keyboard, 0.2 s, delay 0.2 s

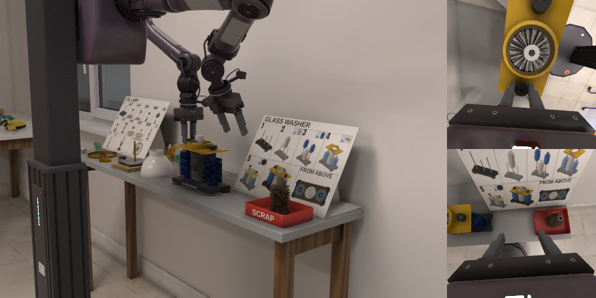R 37 225 1546, 33 90 28, 64 0 -77, 71. L -128 311 1870, 0 100 0, -70 0 -71, 27. Base. Camera 1221, 0 18 98, 100 -1 0

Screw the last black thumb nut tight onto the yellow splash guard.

L> e16 x8
